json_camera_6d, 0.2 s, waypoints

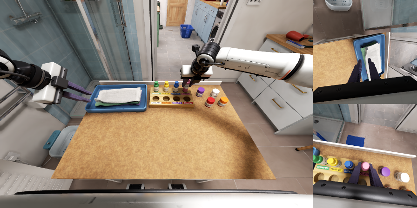R 178 -114 610, 0 21 98, 100 0 0, 28. L -315 -33 476, 21 24 95, -2 -97 25, 24. Base. Head 0 50. Camera 476, 0 -64 -77
{"right": {"position": [0.178, -0.114, 0.610], "rotation": [-0.004, -0.977, 0.212, 1.000, -0.004, 0.001], "gripper": 0.028}, "left": {"position": [-0.315, -0.033, 0.476], "rotation": [-0.977, 0.075, 0.200, -0.023, -0.968, 0.249], "gripper": 0.024}, "base": [0.000, 0.000, 0.000], "head": [-0.002, 0.871]}

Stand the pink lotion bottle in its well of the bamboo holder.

{"right": {"position": [0.178, -0.111, 0.614], "rotation": [-0.004, -0.977, 0.212, 1.000, -0.004, 0.001], "gripper": 0.023}, "left": {"position": [-0.315, -0.032, 0.477], "rotation": [-0.977, 0.075, 0.200, -0.023, -0.968, 0.249], "gripper": 0.024}, "base": [0.000, 0.000, 0.000], "head": [-0.001, 0.871]}
